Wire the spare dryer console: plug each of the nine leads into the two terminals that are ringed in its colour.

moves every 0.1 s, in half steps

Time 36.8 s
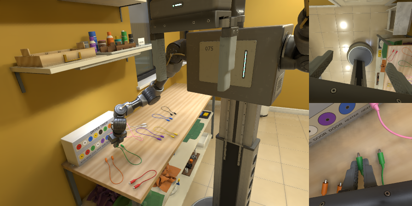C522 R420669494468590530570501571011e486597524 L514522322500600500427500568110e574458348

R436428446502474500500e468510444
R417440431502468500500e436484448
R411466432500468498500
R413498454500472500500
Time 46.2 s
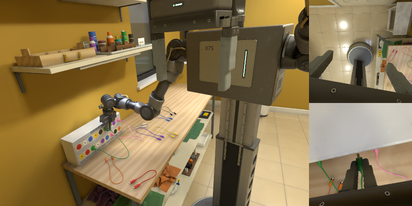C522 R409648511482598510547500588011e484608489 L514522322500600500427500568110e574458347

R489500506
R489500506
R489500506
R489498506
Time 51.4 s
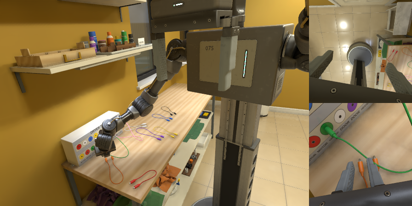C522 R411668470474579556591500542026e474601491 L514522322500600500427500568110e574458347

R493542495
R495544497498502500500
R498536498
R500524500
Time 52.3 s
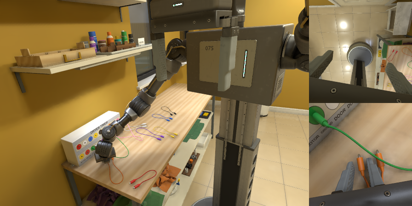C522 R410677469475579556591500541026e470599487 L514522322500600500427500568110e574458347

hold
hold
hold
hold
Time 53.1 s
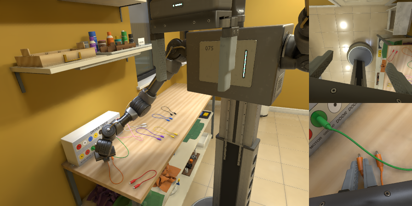C522 R410673469475579556591500541011e471600489 L514522322500600500427500568110e574458347

R503392504500498500500
R512382520500490500500
R521388541500478498500
R532408568500466498500
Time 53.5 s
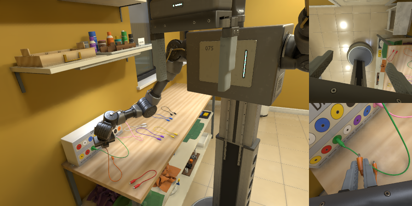C522 R412651473471580552587500548011e481606495 L514522322500600500427500568110e574458347

R542434590500456498500
R548454602500450498500
R550462607498448498500e624524562
R555474608500454500500e625520544
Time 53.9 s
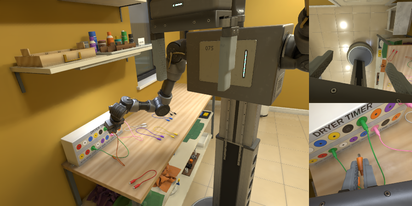C522 R421639492456582538566501575011e504612509 L514522322500600500427500568110e574458347

R557486610502464500500e621512534
R557500610502474502500e608496549
R557514612502484502500e592462602
R550524607503492504500e580412663
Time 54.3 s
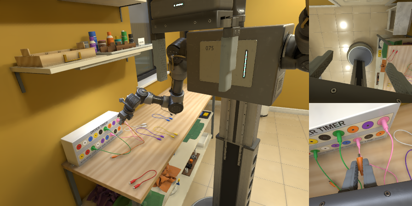C522 R433639515449581529550500587011e527610521 L514522322500600500427500568110e574458347

R541530597e570396661
R533534588500498502500e558408614
R507548578501498504500e530436568
R479570568503498504500e496466535
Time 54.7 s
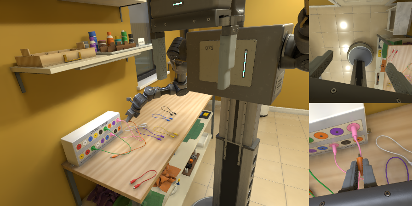C522 R439647534447580528548501588011e538592546 L514521323500600500427500568110e574457347

R453580546e463496508
R439578522e441516488
R440564504
R455544495
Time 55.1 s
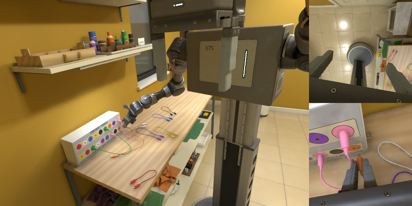C522 R428662540446579529548500588011e528594546 L514522322500600500427500568110e574458347

R474524492
hold
hold
hold
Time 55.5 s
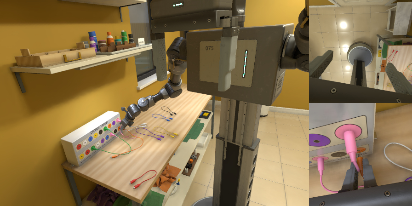C522 R425665540446579529548500588011e524595544 L514522322500600500427500568110e574458347

hold
hold
R494502503
R491502506500500498500
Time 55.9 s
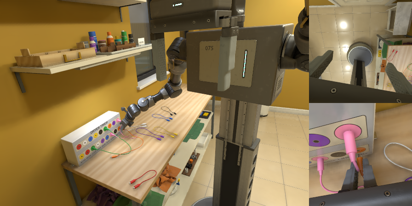C522 R424665540446579529548500588011e524595544 L514522322500600500427500568110e574458347

R489502506
R491502506
R488500504
R489500506
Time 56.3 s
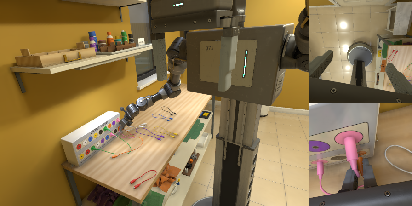C522 R423665541447580529547500588011e522596543 L514522322500600500427500568110e574458347

R487500506
R483500509
R481500509500500502500
R480500512
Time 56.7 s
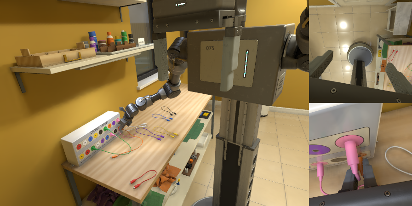C522 R422665541448580528547500588011e521596543 L515522322500600500427500568110e574458347

R476500512
R474500513
hold
hold
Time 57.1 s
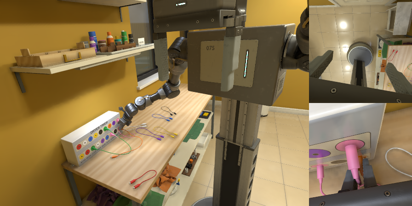C522 R421665542448581528547500588011e520596543 L515522322500600500427500568110e574458347

R483500509
R489500506
R494500503
R500500500
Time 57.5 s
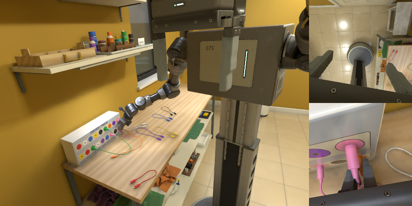C522 R421665542447580528547500588011e521596543 L514522322500600500427500568110e574458347

hold
hold
hold
R500500498500500500515
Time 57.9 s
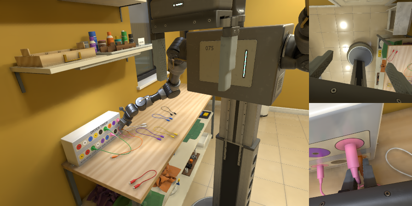C522 R421665542447580529547500588011e521596543 L514522322500600500427500568110e574458347

hold
hold
hold
hold
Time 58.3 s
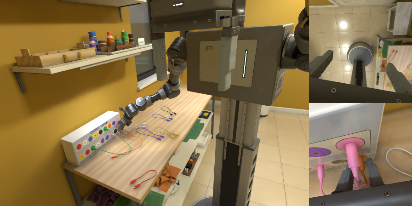C522 R421665541447580529547500588026e521596543 L514522322500600500427500568110e574458347

hold
R510488496
R528462487e529490513
R549434480e550486520
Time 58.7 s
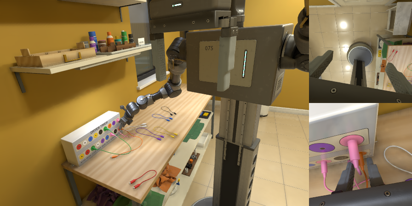C522 R424660540447580529547500588026e524595544 L513522322500600500427500568110e574458347

R567412475e568486517
R575402473503500506500
R572400472506500513500
R558410462508500513500e565480511
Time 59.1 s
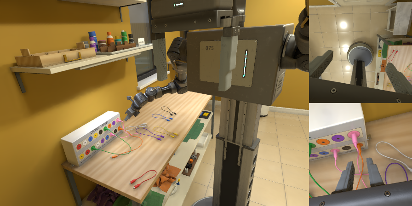C522 R439640534442575531547500588026e539591548 L514522322500600500427500568110e574458347

R534426439503504508500e517494505
R511442423500506500500e449484523
R491468424497506492500e451536472
R479492437494504487500e468580416
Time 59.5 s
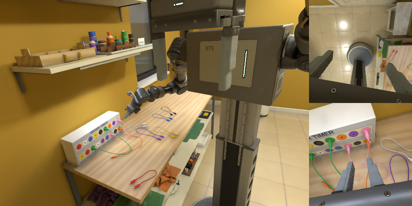C522 R441631519444577532550500586026e536591548 L514522322500600500427500568110e574458347

R480506439489506486500e467586402
R478502439491506485500e450560421
R469512426489514482500e420550420
R458528406484524474500
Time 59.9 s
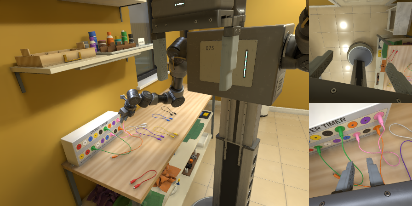C522 R435633505457585529557500582026e526606529 L514521322500600500427500568110e574457347

R450546395479538473500
R448562393478552475500
R451572399476558480500
R455576404475558482500
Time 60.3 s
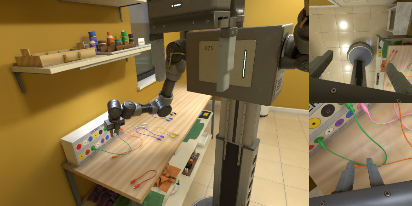C522 R424646483483595526583500556026e503612507 L513522322500600500427500568110e574458347

R467584422480548487500
R479592447485532492500
R490586475491516497500
R497568492
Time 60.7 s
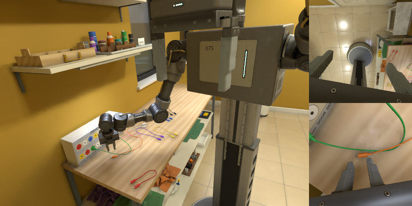C522 R420664474493598520593499537026e496613491 L514522322500600500427500568110e574458347

R500542500
hold
hold
hold
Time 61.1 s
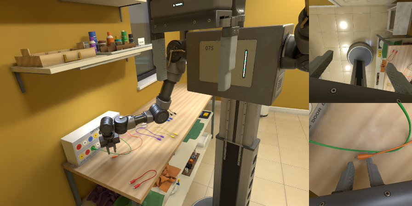C522 R420667474493598519593500537026e497614489 L514522322500600500427500568110e574458347

hold
R500468500
R502436500500496500500
R503424506500474500500
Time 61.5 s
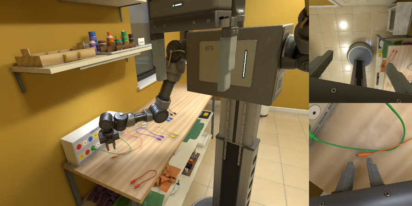C522 R420659474492598519591500540026e496613491 L514522322500600500427500568110e574458347

R506436513500450500500
R507462515500432500500
R504486512500424500500
R501498504500422500500
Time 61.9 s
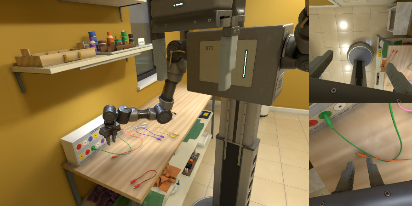C522 R421652476484598512561500579026e502615491 L514522322500600500427500568110e574458347

R500500500500422500500
R500500498502422500500
R499502496502422502500
R499504496500422502500
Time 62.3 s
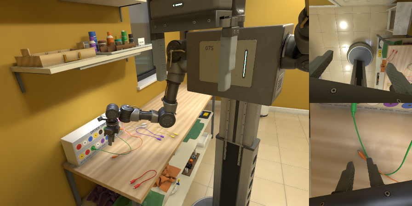C522 R421652476479598502510500600026e507617482 L514522322500600500427500568110e574458347

R502512498500424500500
R502538498502436500500
R502564498502452500500
R500568500500474500500
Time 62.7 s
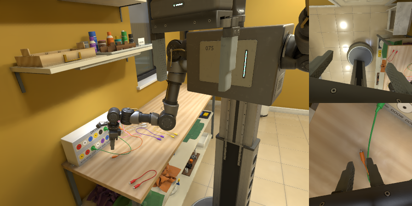C522 R421662475481598493468500595026e508617473 L514522322500600500427500568110e574458347

R500554502500490500500
R500530502
hold
hold
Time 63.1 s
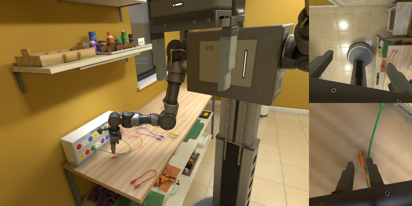C522 R421667475481598493466500594026e509617475 L514522322500600500427500568110e574458347

R502498500
hold
R500508500
R500522502500502500500
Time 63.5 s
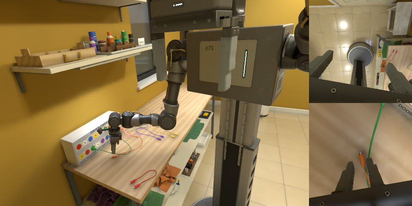C522 R421668475481598493467500594026e509618475 L514522322500600500427500568110e574458347

R500534502500504500500
R500540502500504500500
R500538502500504500500
R500530500
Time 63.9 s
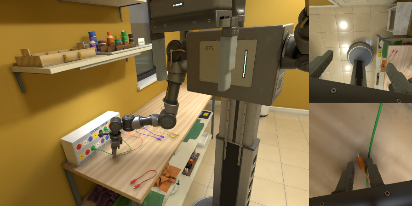C522 R421676476481598494469500595026e509618478 L514522322500600500427500568110e574458347

R500518500
hold
hold
hold
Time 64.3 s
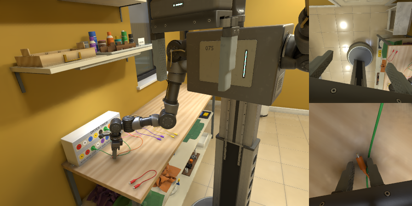C522 R421678476480598494469500595026e509618478 L514522322500600500427500568110e574458347

R502500500500500500473
hold
hold
R500500500
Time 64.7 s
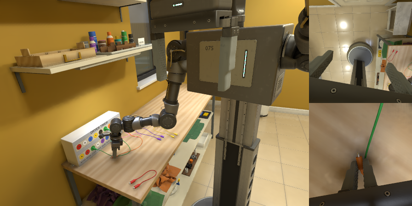C522 R422678476480598494469500595012e509618478 L514522322500600500427500568110e574458347

R500494500
R500466500
R500432500
R499398506500508500500
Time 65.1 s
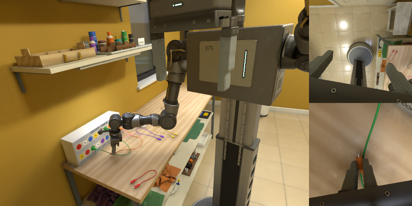C522 R421668476480598494470500595011e510618476 L514522322500600500427500568110e574458347

R500386512500514500500
R500420512
R501470506500504498500
hold
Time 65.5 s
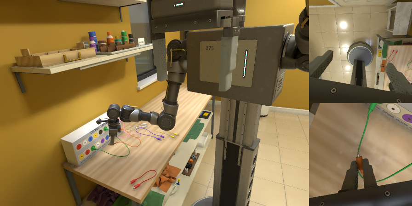C522 R422655478480598495476500597011e508617473 L514522322500600500427500568110e574458347

hold
hold
R500498498
hold
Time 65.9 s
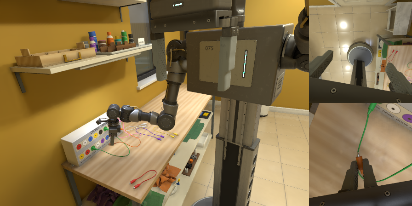C522 R421655477480598495476500597011e508617473 L514522322500600500427500568110e574458347

hold
hold
R500500502
R500490512500512500500
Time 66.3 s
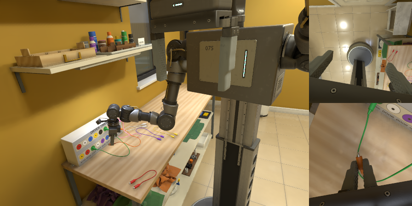C522 R421655478480598495476500597011e508617473 L514522322500600500427500568110e574458347

R501464540500542500500
R502446571500566500500
R501450589500578500500e487498555
R501462603500574500500
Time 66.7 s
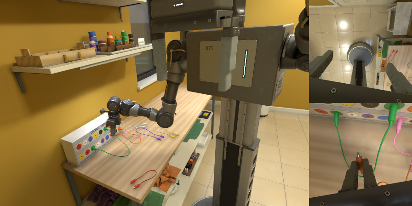C522 R422645493480598505523500597011e506617481 L514522322500600500427500568110e574458347

R500464618500558500500
R494472619500538500500
R479500603500520500500
R467526579502510500500
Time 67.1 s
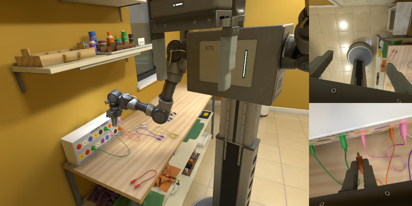C522 R419643515482598509547501588011e500615490 L514522322500600500427500568110e574458347

R464538551
R472534525
R485520507
hold
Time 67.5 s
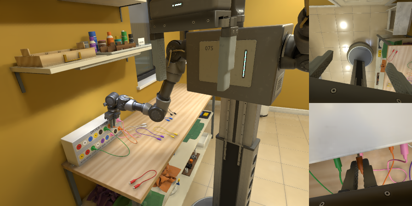C522 R414648520482598510547500588011e496613493 L514522322500600500427500568110e574458347

R502500498
hold
hold
R500500500500500502500
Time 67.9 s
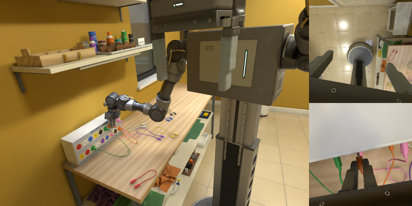C522 R414648520482598510547500588011e497613493 L514522322500600500427500568110e574458347

R498498500503500504500
R496496501
R496496503500500502500
R494498503
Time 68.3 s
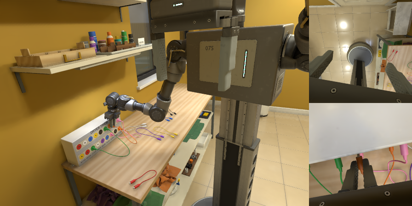C522 R413648521480597511547500588011e497613494 L514522322500600500427500568110e574458347

R492502503
R493500505
R494500503
R494500503
